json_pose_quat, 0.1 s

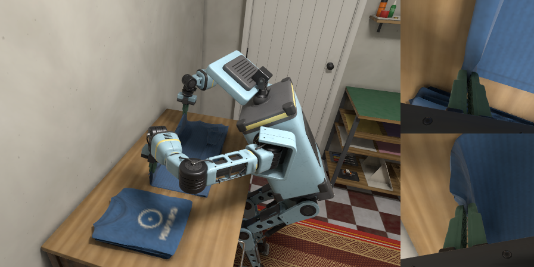R 577 -279 124, 12 -1 -99, -99 -1 -12, 4. L 578 255 82, 18 0 -98, -98 -1 -18, 4. Base. Camera 149 1158 899, 19 -83 -53, -97 -24 3
{"right": {"position": [0.577, -0.279, 0.124], "rotation": [0.040, -0.709, 0.703, -0.046], "gripper": 0.004}, "left": {"position": [0.578, 0.255, 0.082], "rotation": [0.065, -0.707, 0.701, -0.062], "gripper": 0.004}, "base": [0.000, 0.000, 0.000]}

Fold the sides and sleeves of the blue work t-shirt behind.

{"right": {"position": [0.545, -0.278, 0.124], "rotation": [0.054, -0.708, 0.702, -0.060], "gripper": 0.000}, "left": {"position": [0.558, 0.255, 0.082], "rotation": [0.087, -0.703, 0.700, -0.087]}}
